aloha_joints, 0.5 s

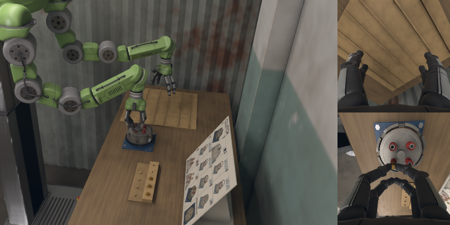R joints -22 3 49 65 98 165 124, 503 -54 104, 0 -10 -100, 100 -1 0, 5, tips 19 -11 147, 18 10 146, -18 6 145, -18 -5 146. L joints 16 19 58 28 49 -132 -12, 593 342 122, 0 0 -100, -71 71 0, 126, tips 18 76 146, 18 -76 146, -18 -71 147, -18 72 147. Torso joints 765. Base. Camera 716 -1354 975, -4 86 -51, 99 9 8
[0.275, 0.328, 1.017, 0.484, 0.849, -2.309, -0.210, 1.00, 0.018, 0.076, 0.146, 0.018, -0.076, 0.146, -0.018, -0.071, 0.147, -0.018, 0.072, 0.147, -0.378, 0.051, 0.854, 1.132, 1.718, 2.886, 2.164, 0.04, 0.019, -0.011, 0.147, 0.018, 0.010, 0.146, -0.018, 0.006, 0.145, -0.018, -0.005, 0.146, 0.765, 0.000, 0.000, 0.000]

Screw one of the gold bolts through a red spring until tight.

[0.275, 0.328, 1.018, 0.484, 0.850, -2.310, -0.210, 1.00, 0.018, 0.076, 0.146, 0.018, -0.076, 0.146, -0.018, -0.071, 0.147, -0.018, 0.072, 0.147, -0.377, 0.046, 0.856, 1.134, 1.782, 2.815, 2.005, 0.06, 0.019, -0.012, 0.147, 0.018, 0.011, 0.146, -0.018, 0.007, 0.145, -0.018, -0.006, 0.146, 0.765, 0.000, 0.000, 0.000]
